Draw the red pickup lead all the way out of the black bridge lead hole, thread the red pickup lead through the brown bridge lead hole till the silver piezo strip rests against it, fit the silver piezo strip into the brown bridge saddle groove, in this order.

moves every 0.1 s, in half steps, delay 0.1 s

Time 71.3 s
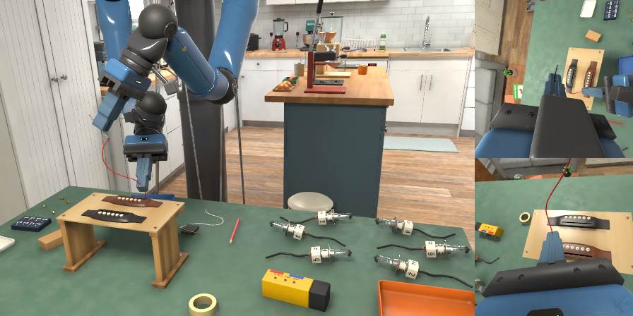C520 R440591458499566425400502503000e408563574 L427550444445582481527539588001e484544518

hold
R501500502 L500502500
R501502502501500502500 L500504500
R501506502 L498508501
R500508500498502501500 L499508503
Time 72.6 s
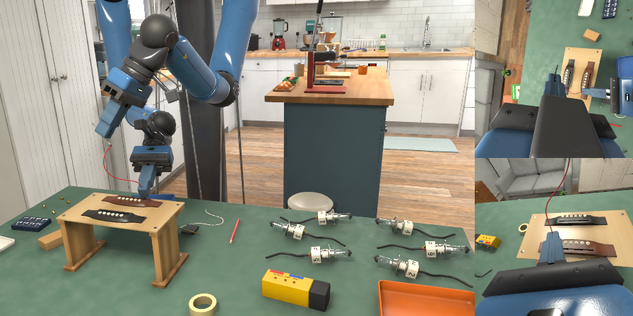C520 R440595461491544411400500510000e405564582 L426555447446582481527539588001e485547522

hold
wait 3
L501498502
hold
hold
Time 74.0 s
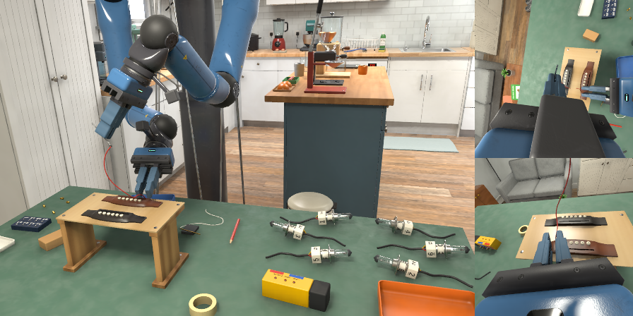C520 R440595461491543410401500510013e405564582 L426555447446582481527539588001e485547522

R501500515494500500500
R504498537485500501500
R505498551481500500500
R505496556479500501500
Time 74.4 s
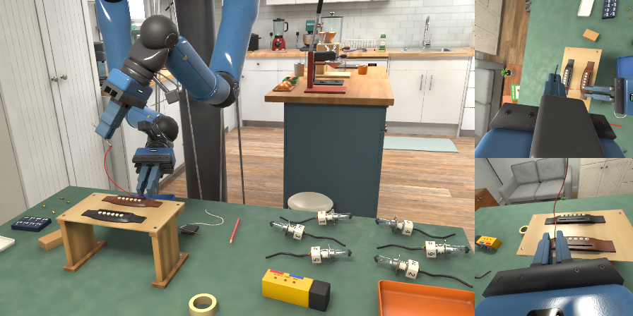C520 R440595464490538408401500510013e403564586 L426555447446582481527539588001e485547522

R503504550478500503500
R502514537478500503500
R502528523479500501504
R501544508479500501500
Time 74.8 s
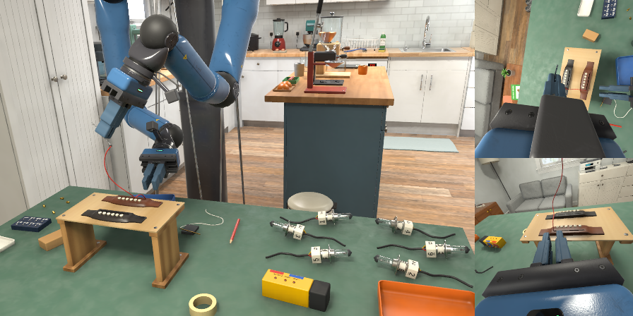C520 R441596475490522403401500510013e399565593 L426555447446582481527539588001e485547522

R500552500480500503507
R501552497480500503500
R501540497484498501500
R502518499
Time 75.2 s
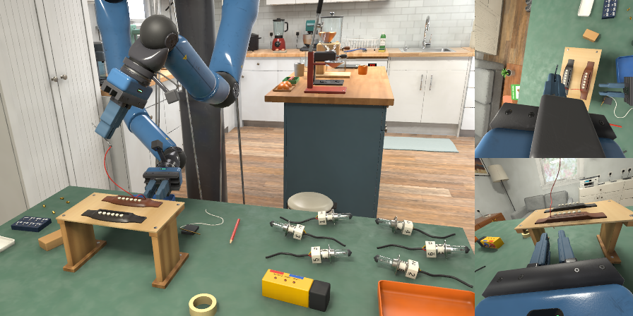C520 R441607476490507401401500510020e403565588 L426555447446582481527539588001e485547522

hold
hold
R497496480
R494492458
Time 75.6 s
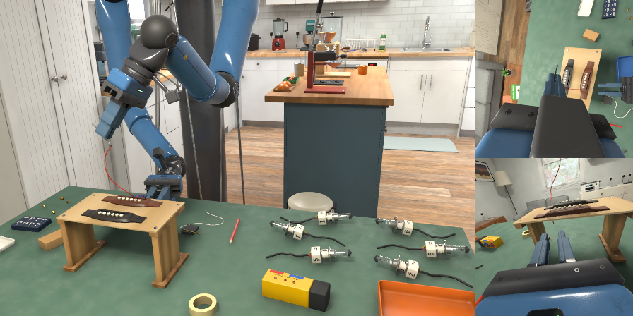C520 R441610476491503400400500509020e404564586 L426555447446582481527539588001e485547522

R494490453
R496494459500500500497
R497494461
R495496468
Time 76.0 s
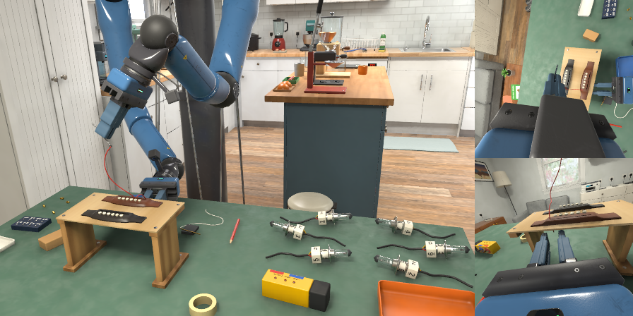C520 R440608467491503400400500509020e407564581 L426555447446582481527539588001e485547522

R496496482
hold
hold
R503500501500500500483
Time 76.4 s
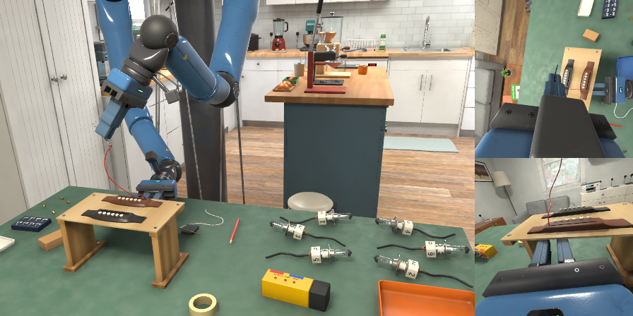C520 R439608462491503400400500509017e409563578 L426555447446582481527539588001e485547522

hold
hold
hold
hold
hold
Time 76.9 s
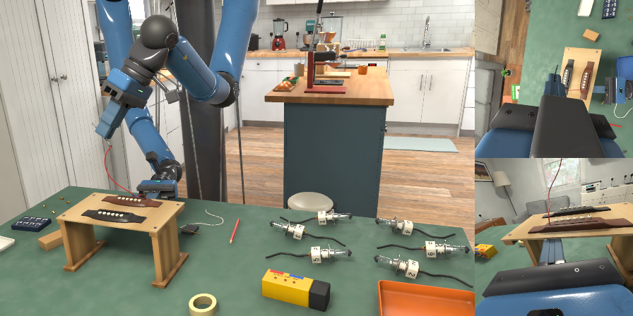C520 R440608462491503400400500509000e409563578 L426555447446582481527539588001e485547522

R500508500502500499500 L503506508
R501518502506500500500 L505512513
R502526506510498499500 L507518519499500498500
R502532512515496499500 L510524524
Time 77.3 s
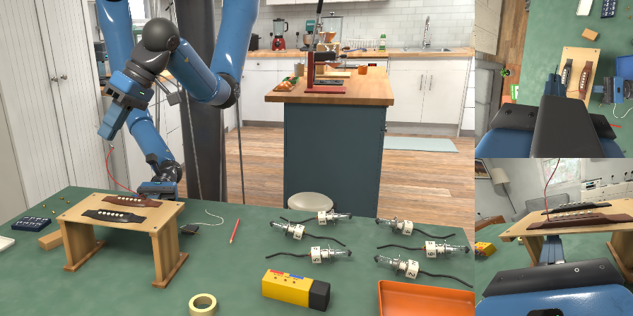C520 R440610462491506401400500509000e409563577 L427557449446582481527539588001e486548524

R504536524519494500500 L511528526499498496500
R510536535525492498500 L510532528500496494500
R515532550527488499500 L511536530499496492500
R517526562530484500500 L511538532499496492500
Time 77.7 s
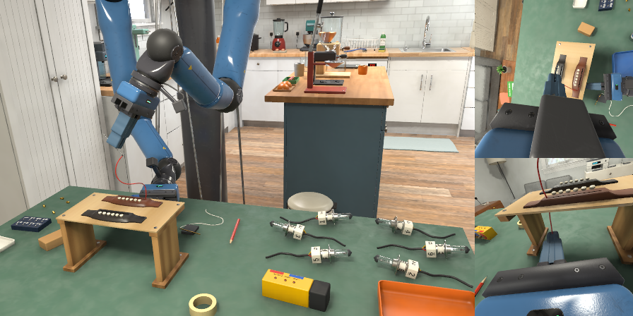C520 R441618468496522403400500504000e406564581 L429564455449584479527538588001e488553530

R519520567530482500500 L511542530500496487500
R522512569530480500500 L510544528500494483500
R519510567530480502500 L509544526500494481500
R519508567531482504500 L507544525500492481500
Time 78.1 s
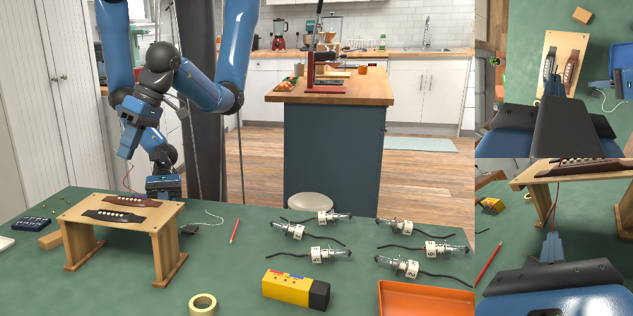C520 R446622483509544411400500490000e398565594 L432573461459588477528536589001e489556538

R518506564529482505500 L507546521501490478500
R519506561525482506500 L506544517500490477500
R517506555523482507500 L503542514500492475500
R514504552523484505500 L501538510500492475500
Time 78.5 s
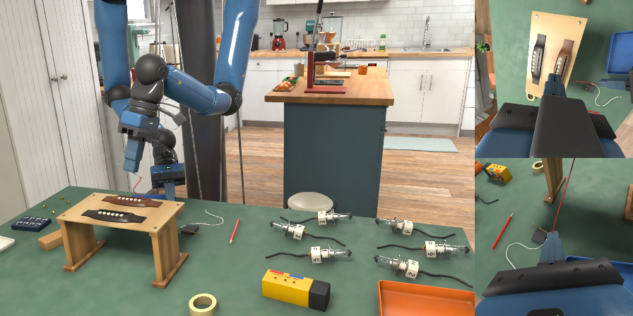C520 R450623497518562424403499477000e392564601 L433583466476594475527531591001e488558542

R512502547520486504500 L500534506498490477500
R511502538517488505500 L501530504500492481500
R509502531513490506500 L501524502500494483500
R506500523510492503500 L501516502500494487500
